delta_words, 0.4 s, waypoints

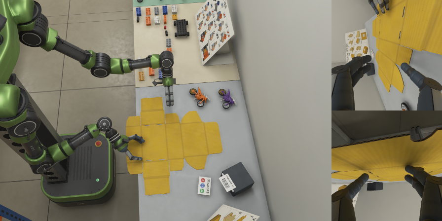R -173 1592 659, 75 66 -4, 3 2 100, 80, tips 0 -49 146, 12 48 147, -12 48 147. L -18 1527 899, 7 47 -88, -4 88 47, 64, tips 0 40 145, 12 -42 146, -12 -42 146. Base. Camera 2419, -2 87 49, 100 3 0

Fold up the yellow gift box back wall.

R left 44 down 5 near 4 tipaway 0 close 1t500500500i500499500m500500500 L left 4 down 24 away 4 ccw 1 close 10t500495500i500507500m500507500 B500500500
